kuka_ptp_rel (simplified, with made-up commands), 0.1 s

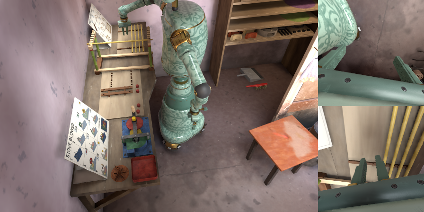R joints 61 79 -72 84 112 -83 -78, 418 -538 925, 6 5 -100, -96 -26 -7, 21. L joints -24 62 -67 97 -14 -36 103, -22 361 636, 6 -4 -100, 8 100 -4, 110. Torso joints 376. Base. Camera 311 1436 2020, -6 -68 -73, -99 13 -4

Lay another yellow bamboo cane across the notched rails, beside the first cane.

R: PTP_REL {A1 -1.23, A2 0.68, A3 -0.35, A4 -2.41, A5 0.49, A6 1.08, A7 0.12}
L: PTP_REL {A1 0.03, A2 0.01, A3 -0.02, A4 0.02, A5 0.06, A6 -0.01, A7 -0.04}
